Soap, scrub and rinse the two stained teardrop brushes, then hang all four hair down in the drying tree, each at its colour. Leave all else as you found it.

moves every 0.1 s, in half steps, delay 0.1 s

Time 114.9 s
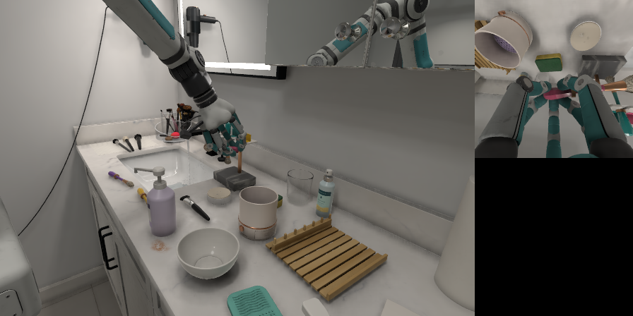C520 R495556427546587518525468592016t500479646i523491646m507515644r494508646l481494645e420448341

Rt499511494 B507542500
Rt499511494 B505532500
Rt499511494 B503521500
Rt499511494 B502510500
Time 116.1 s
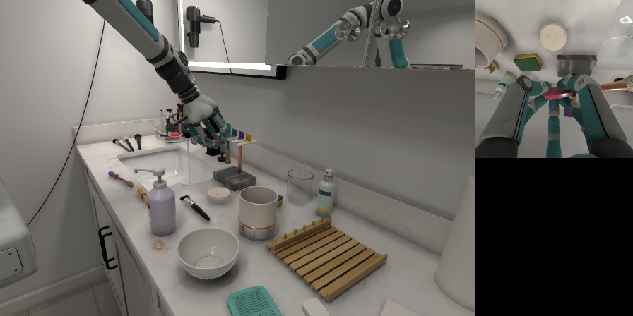C520 R485556439546587518525468591016t500479646i523491646m507515644r494508646l481494645e410448353

Rt499511494
R499498497t499511494
R494502504498494499500t499511494
R482508514495486496500t499511494
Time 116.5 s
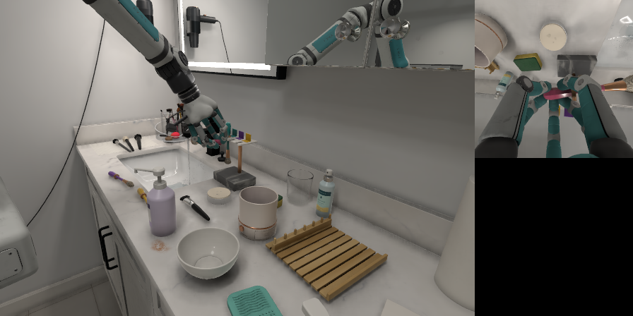C520 R485556439546587518523468592016t500479646i523491646m507515644r494508646l481494645e410448354

R465518532489474490500t499511494
R448528548485462486500t499511494
R437536567484456479500t499512494i489514492m505489497r503483490l512499494
R431544578487456476500t499513493i487514491m504487496r504481489l514500493
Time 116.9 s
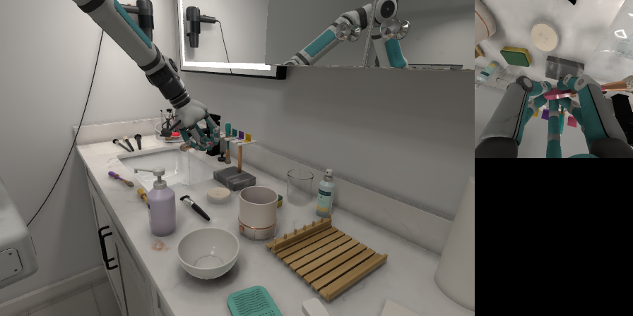C520 R475562450550584522496477597016t500479646i523491646m507515644r494508646l481494645e408451360

R437548589494466475500t499515492i485515489m504485494r505480487l516500491
R449550596503476475500t498515492i484515489m503484494r506479487l517501491
R470548603511486481500t498515491m504484494
R492544609517494488500t498515492
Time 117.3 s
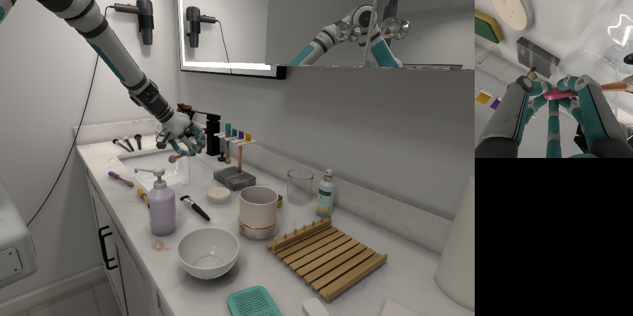C520 R464573471559574532474480594015t500479645i522491645m507514644r494508646l481494644e406460376

R510540612519498493500t498515492
R520538610520502496500t498515492r505479487
R527532600521504499500t498515492
R526528588520504501500t498515492i484516489
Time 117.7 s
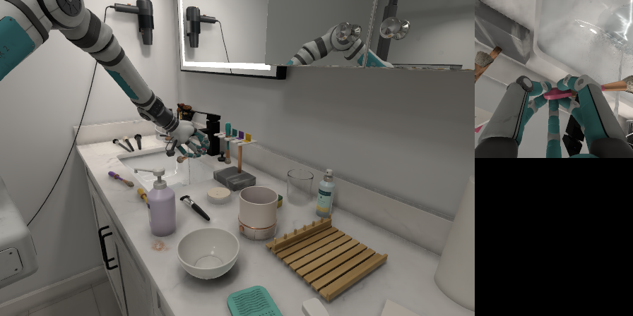C520 R467582495562568540474470592015t500479646i522491645m507514644r494508646l481494644e408477391

R522518564515502501500t498515492
R517510539511502501500t498515492
R512500517t498515492r504479487
R505496504504500500500t498514492i486516490m504486495r503480488l515500493
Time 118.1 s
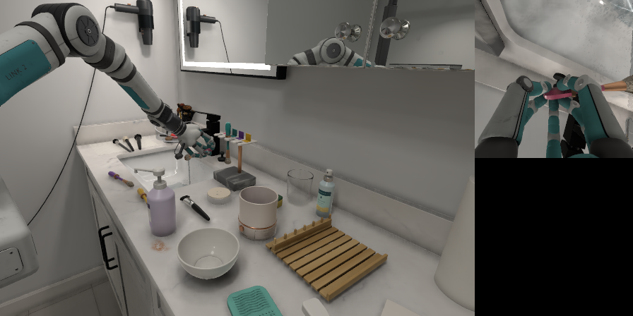C520 R470585506562565544475463590015t500479646i522491645m507514644r494508646l481494644e410486397

Rt499510495i490513493m505490497r502484491l511499495
Rt499510495
R502498496t499511494
Rt499511494
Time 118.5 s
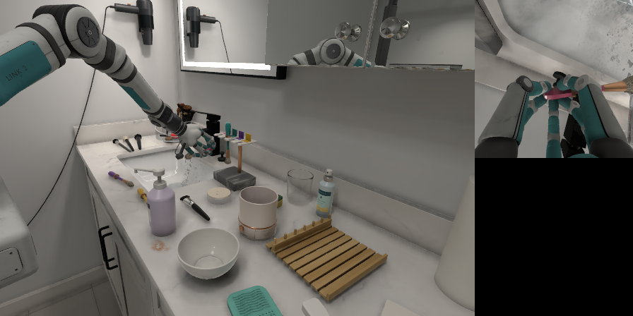C520 R471585506562564545475462589016t500479646i523491645m507514644r494508646l481494645e410486397

Rt499511494
Rt499511494
Rt499511494
Rt499511494
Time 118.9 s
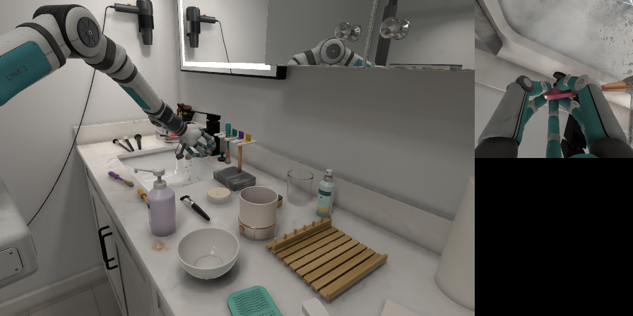C520 R471585506562564545475462589016t500479646i523491645m507515644r494508646l481494645e410486397

Rt499511494
R496494489496498498500t499511494
R492490476489492495500t499511494
R481482451477484489500t499511494
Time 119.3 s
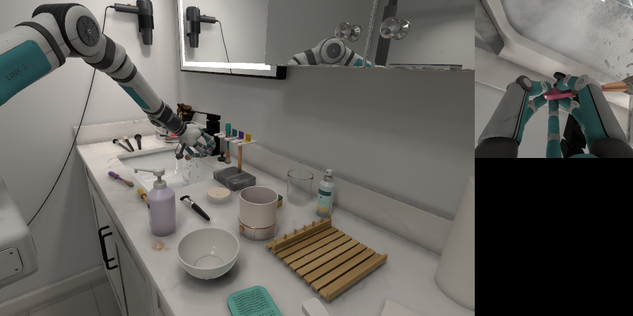C520 R470585504562565544472466590016t500479646i523491645m507515644r494508646l481494645e410484396

R473472423464474483500t499511494
R473464400457468479500t499512494i488513492m505489497r503483490l512500494
R479460383454468480500t499513493i486514491m505487496r504482489l514500493
R491458376460476483500t499515492i484514490m504485495r506480487l516501492
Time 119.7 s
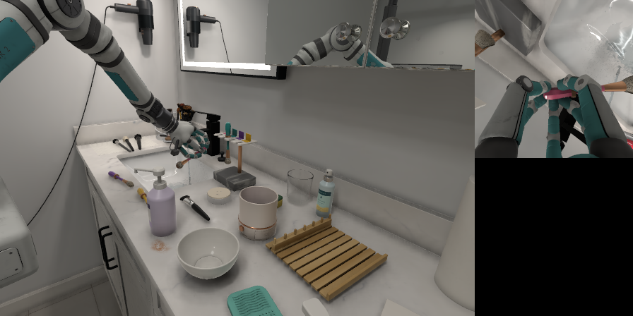C520 R465578484563568538450497587016t500479646i523491645m507514644r494508646l481494645e407469385

R505456374470486488500t498515492i484515489m504484494r506479486l517501491
R526456377481498493500t498515492
R544458381492510498500t498515492
R559460386503522504500t498515492
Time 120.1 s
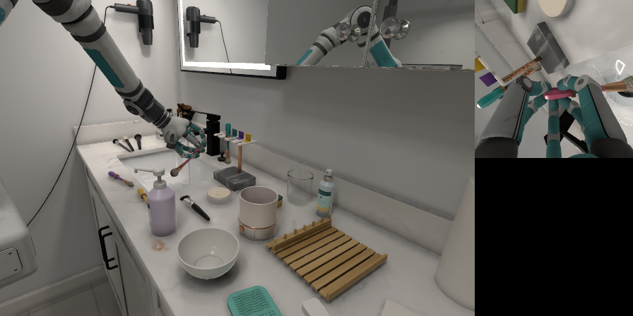C520 R469569459565569531447513584015t500479646i522491645m507514644r494508646l481494645e406455369

R570462392513532506500t498515492
R581464397516536508500t498515492
R587468402514536507500t498515492
R595478415507530508500t498515492r505479486
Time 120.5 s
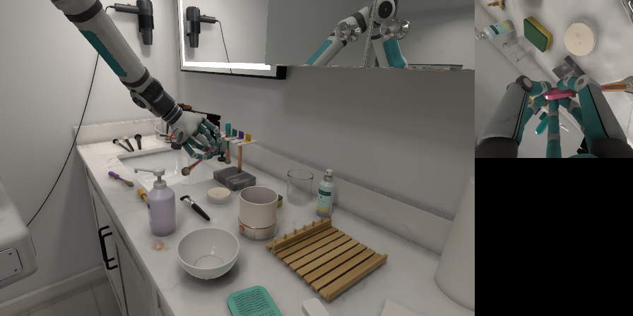C520 R486562437568570522468501595015t500479646i522491645m507514644r494508646l481494645e409449356

R600492431497524510500t498514493i486515490m505486495r504480488l515500493
R600510453489514513500t498512494i488514492m505488496r503482490l513500494
R594528475484502515500t499511495i490513493m505490497r502484491l511499495
R568536488485496513500t499511494r503484491
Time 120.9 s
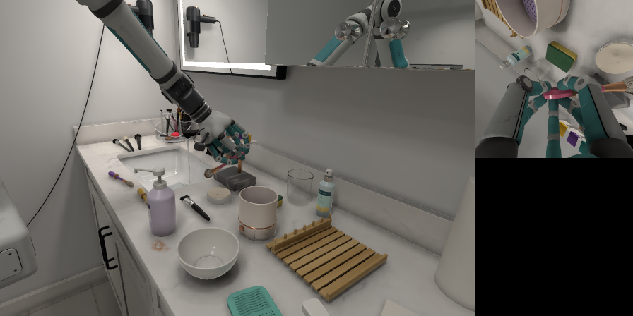C520 R507564426563577510478505597016t500479646i523491645m507514644r493508646l481494645e418452357

R534534494t499511494
R508520497497498501500t499513493i487514491m505488496r504483489l513500493
R499506497t499511494i489513493m505490497r503484491l511500495
Rt499511494
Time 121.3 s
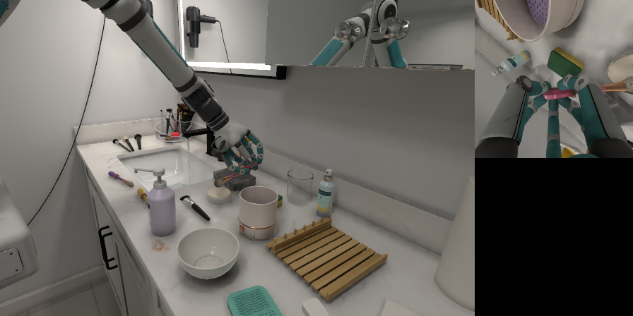C520 R511569426560579508476508597016t500479646i523491645m507514644r494508646l481494645e423455360

Rt499511494
Rt499511494
R500504496t499511495
R501514494t499511495
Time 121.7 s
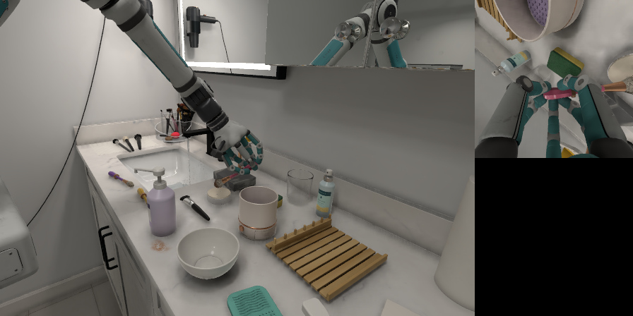C520 R511570426560579508476508597016t500479646i523491645m507514644r493508646l481494645e423455360

R502520492t499511495
R503520495t499511494
R496514503t499511494
R489508510t499511494
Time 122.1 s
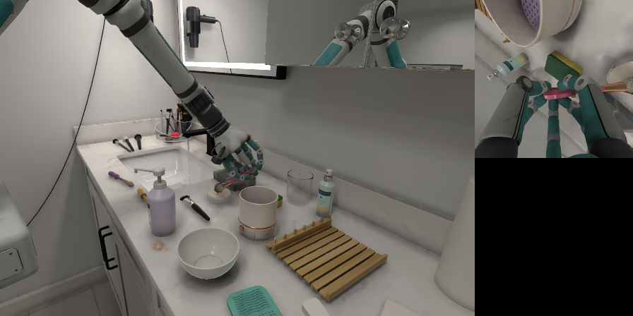C520 R511574425560579508476508597016t500479646i523491646m507514644r493508646l481494645e424457361

R484504506t499511494
R487502489t499511494
R496500476t499511494
R509498473t499512494m505489497r504484490l512501494
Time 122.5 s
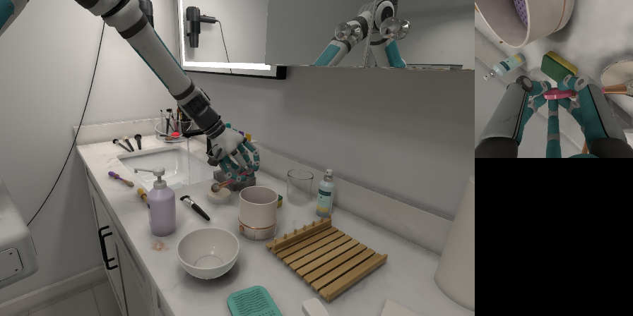C520 R509575424560579509476508597016t500479646i523492645m507515644r493508646l480493645e423456361

R519498483t499512494
R525498494t499511494m506490497r503484491l511501494
R522498506t499511494
R515498516t499511494
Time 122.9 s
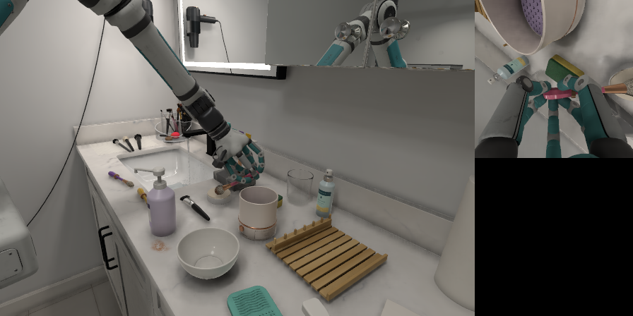C520 R513575423560579509476508597016t500479646i523492645m507515644r493508646l480494645e425457361

R503498521t499511495l511501495
R490498520t499511495
R480498513t499511495
R477498502t499511494
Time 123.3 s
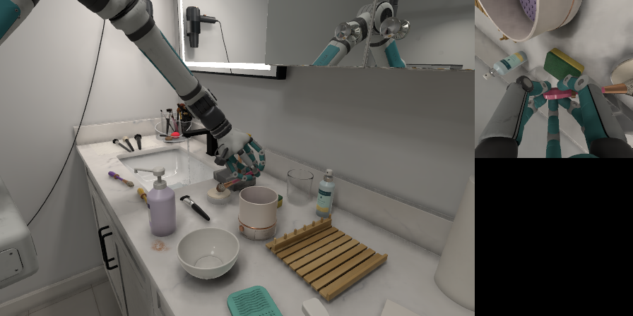C520 R512575428560579508476508597016t500479646i523492645m507515644r493508646l480494645e425458363

R478498490t499511494
R484498479t499511494
R495498473t499511494
R510498474t499511495
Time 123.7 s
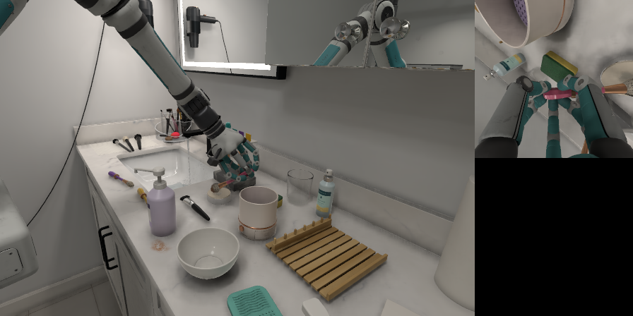C520 R509575424560579509476508597016t500479646i523492645m507515644r493508646l480494645e423456361

R520498481t499511495l511502495
R526498492t499511495i489512493
R522498506t499511494
R514500518t499511494m505490498
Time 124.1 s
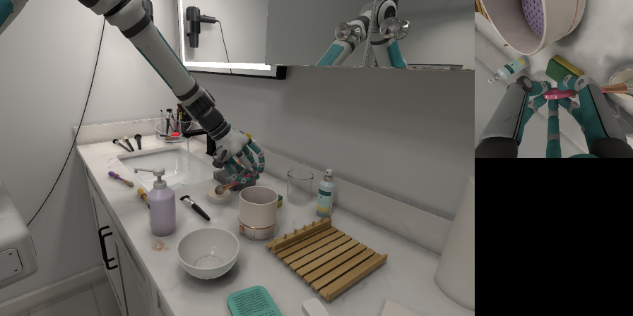C520 R514575423560579509476508597016t500479646i523492645m507515644r493508646l480494645e425457361

R503498521t499511494
R490498520t499511494
R480498513t499511494l512501494
R475498501t499511494
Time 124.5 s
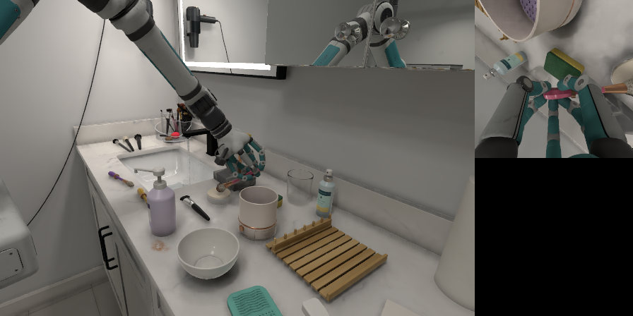C520 R512575428560579508476508597016t500479646i522492645m507515644r493508646l480494645e425458363

R478498490t499511494l512502494
R485498480t499511494
R497500474t499512494m505489497r504483490
R509498473t499512494
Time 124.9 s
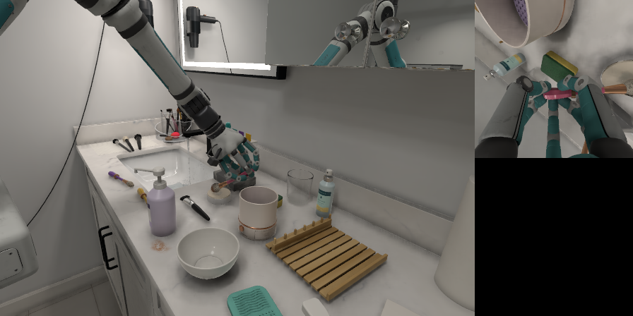C520 R509575425560579509476508597016t500479646i522492645m507515644r493508646l480494645e423456361

R519498480t499511494r503484490
R526498492t499511494
R523498507t499511494
R514498518t499511494
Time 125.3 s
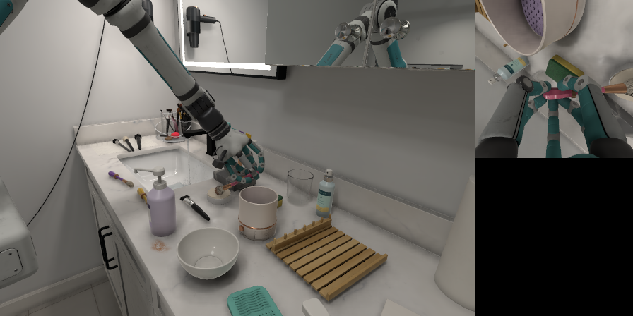C520 R514575423560579509476508597016t500479646i522492645m507515644r493508646l480494645e425457361

R503498521t499511494
R490498520t499511495
R480498513t499511495
R475498501t499511494
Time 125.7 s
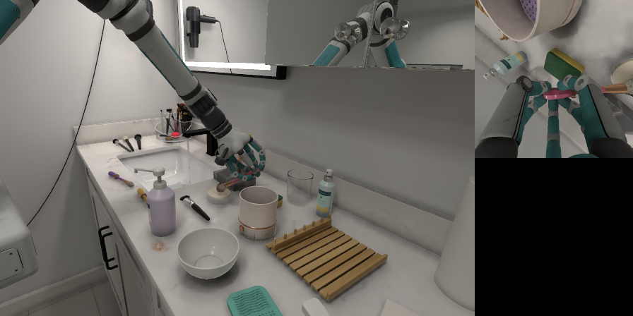C520 R512575428560579508476508597016t500479646i522492645m507515644r493508646l480494645e425458363

R478498490t499511494r504484491
R485498480t499511494
R495500473t499511494
R509500473t499511495
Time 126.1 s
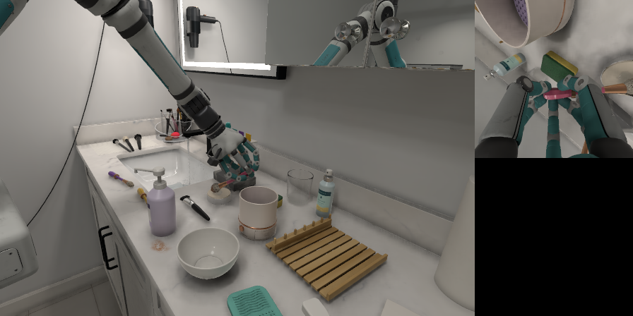C520 R509575424560579509476508597016t500479646i522492645m507515644r493508646l480494645e423456361

R519498483t499511495
R526498492t499511495
R524498505t499511494
R515498516t499511494
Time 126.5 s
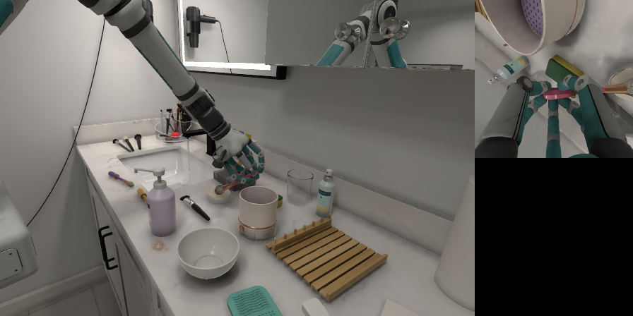C520 R514575423560579509476508597016t500479646i522492645m507515644r493508646l480494645e425457361

R502498523t499511494
R490498522t499511494
R487498514t499511494l512502494
Rt499511494
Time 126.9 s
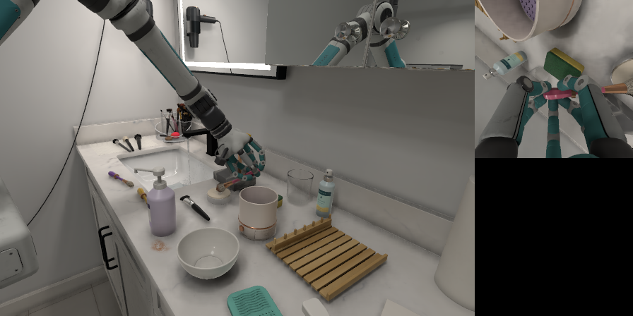C520 R513575428560579508476508597016t500479646i522492645m507515644r493508646l480494645e425458363

R498498499t499511495
Rt499511495
Rt499511495
Rt499511494
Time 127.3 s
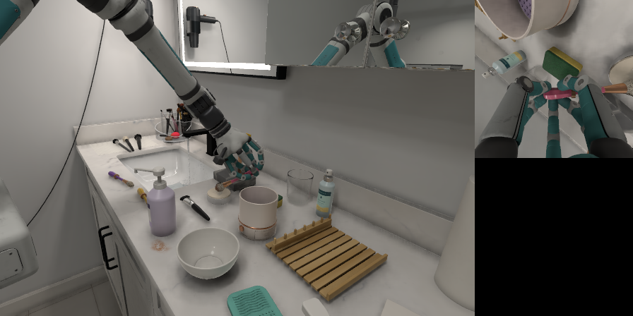C520 R512575428560579508476508597016t500479646i522492645m507515644r493508646l480494645e425458363

Rt499511494
R500486496t499511494
R499472493499498497500t499511494
R489452472489486490500t499511495
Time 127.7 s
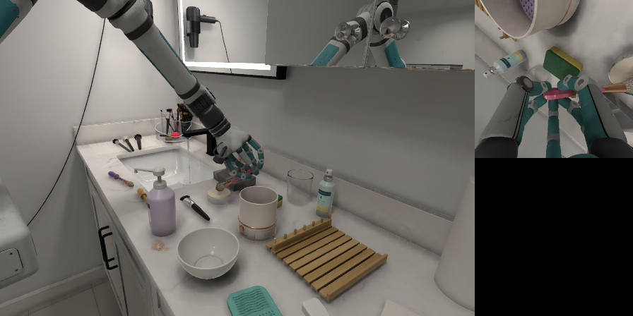C520 R512573428561579509475509596016t500479646i522492645m507515644r493508646l480494645e424457362

R478438445477470484500t499511495
R470432415467460477500t499511495
R470434392461454470500t498512494i488512492m505488496r504483490l513503493
R482448380460458472500t498513493i486513491m505486495r506481488l515503492
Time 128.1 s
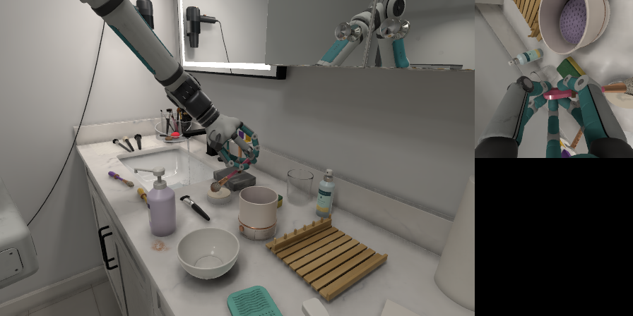C520 R507559411571570510454535581016t500479646i522492645m507515644r493508646l480494645e413447347

R501464374460468476500t498514492i484513490m505484494r507480487l517504491
R523480374463480480500t498515491i483514489r507479486l517504490
R539490374466488483500t498515492m504483494
R547502376469494490500t498515491
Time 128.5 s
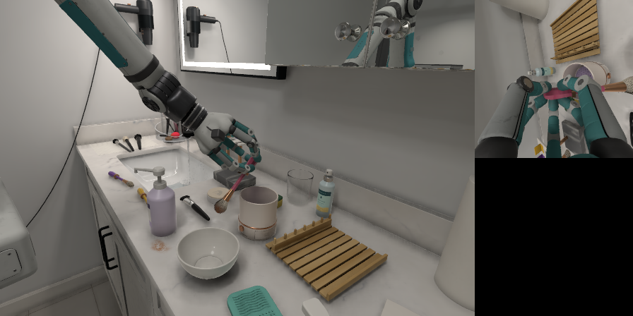C520 R511553385579561506448562559016t500480646i522492645m507515644r493508646l481495644e407442335

R548514377473498496500t498515492r506480487
R552530383480500506500t498515492m504483493
R553546390487500514500t498515492
R549558404492500516500t498515492l517503491
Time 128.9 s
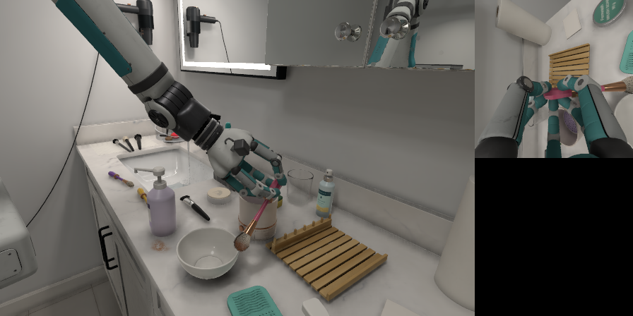C520 R522560360577564498444568548016t500480646i522492645m507515644r493508646l481495644e413443332

R542564418496500518500t498515492r506479486
R527556449500500513500t498515492
R511542477501500507500t498515491
R501524494t498513493i485514490m505485494r505481488l515502492
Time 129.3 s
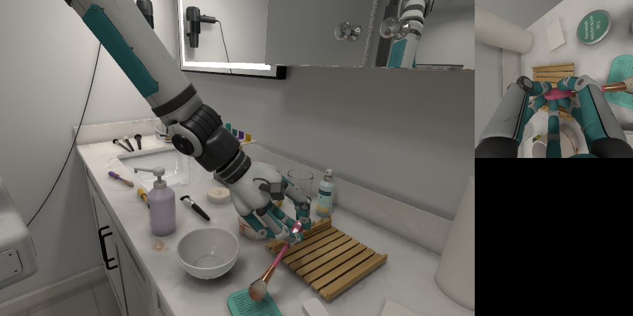C520 R528572348570571498438563546016t500480646i522492645m507515644r493508646l481495645e424447331

Rt499510495i490512493m505489497r503484492l511501495
Rt499510495r503484491
Rt499510495
Rt499510494
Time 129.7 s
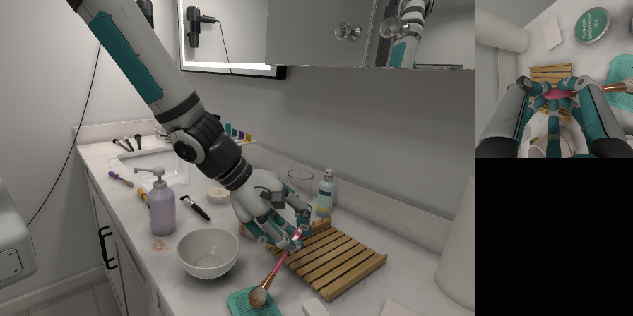C520 R528573348570571498438563546016t500479646i523492645m507515645r493508647l481495645e425447332

R498498499t499510494
Rt499511494
R496498500t499511495
Rt499510495
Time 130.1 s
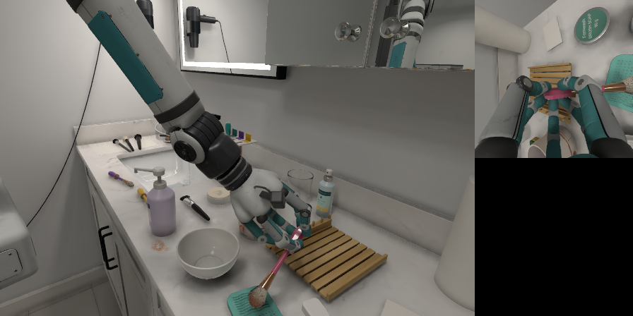C520 R528573348570571498438563546016t500479645i523492645m507515645r493508647l481495645e424447332

Rt499511495
Rt499511495
Rt499511495
R501502498t498511494l512501494
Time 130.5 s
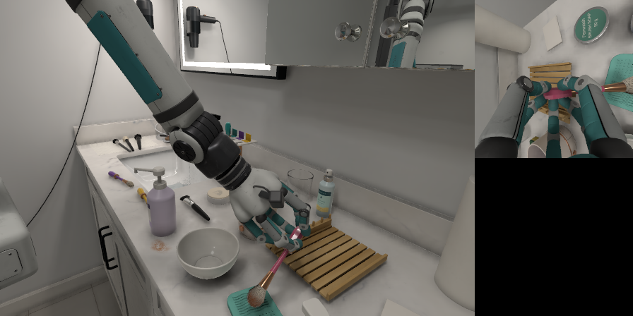C520 R528573348570571498438563546016t500479646i523492645m507515645r493508647l481495645e424447332

R503512495t498511494
R503520493t498511494
R503520495t498510495
R496516500t498510495m505488496
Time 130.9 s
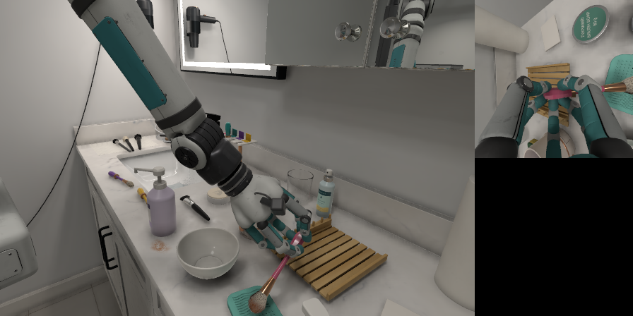C520 R529577347570571498438563546016t500479646i523492645m507515645r493508647l481495645e428449332

R479510507t498510495
R471506504t498510494
R492502476t498511494i489513493r504483490
R517500455t498513493i487514491m505486495r505481488l514501492
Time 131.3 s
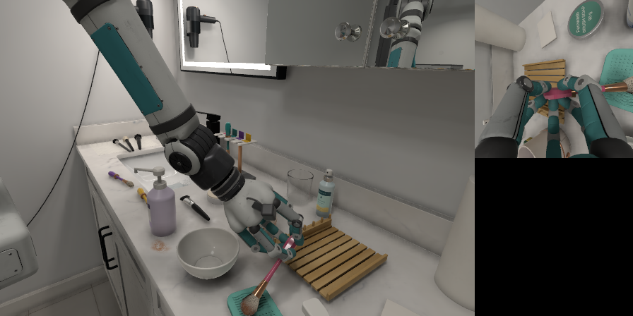C520 R525578347570571498438563546016t500479646i523492645m507515644r493508646l481494645e428449332

R534500461t498513493l515502492
R536498482t498511494i490512493m505489497r503484490l512501494
R524498510t498511494
R508498535t499511495
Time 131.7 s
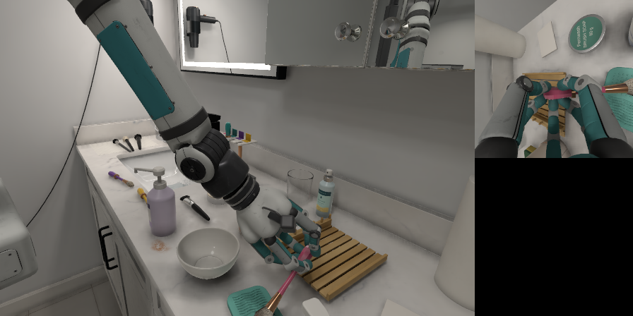C520 R532579342570571498437563546016t500479646i523491645m507514644r493508646l481494645e431450331

R491498551t498511495i489513493
R476498550t498513493i487514491m505487495r505482488l514501492
R465498536501500498500t498514492i485514490m504485494r506480487l516502491
R464498516t498515491i484515489m503484493r507479486l517502490
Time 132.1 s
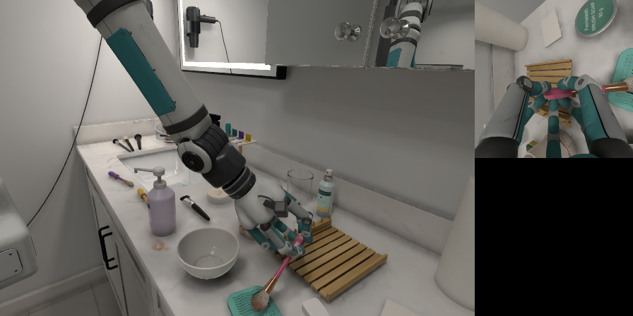C520 R528578352570571498438563546016t500479646i523491645m507514644r493508646l481495644e429450335

R473498487t498515492m504484494
R489498463t498515492
R507500448t498514492i485515490r506480487l516501491
R523498447t499510495i490513494m505490498r503485492l511500495
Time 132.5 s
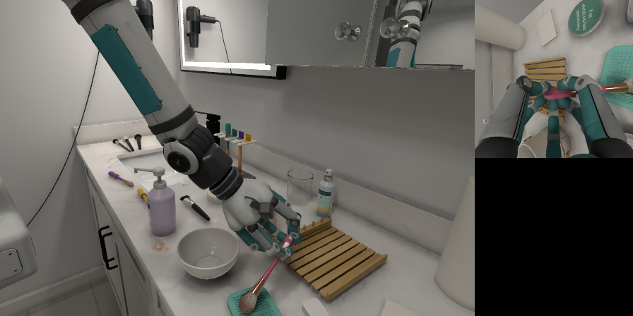C520 R525578347571571498438563546015t500479646i523491645m507514644r493508646l481495644e428449332

R533500460t499510494m505490497r503484491
R534498481t499511494
R523500511t499511495l512500494
R509498536t499511495
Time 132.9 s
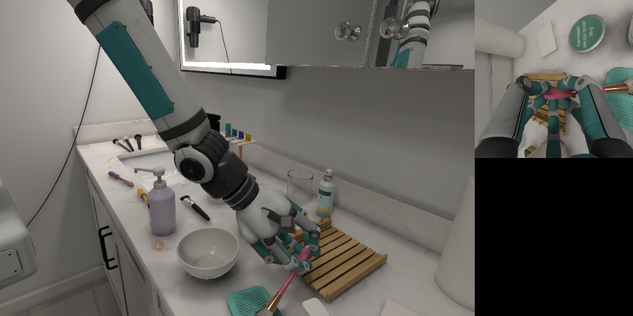C520 R532579342570571498438563546016t500479646i523491645m507514644r493508646l481494645e431450331

R491498551t499511495i489513493m505489497
R476498550t498513493i487514491m504487496r505482489l514501492
R465498536t498515492i485515490m504485495r506480487l516502491
R464496514t498515491i483515489m503484494r507479486l517502490
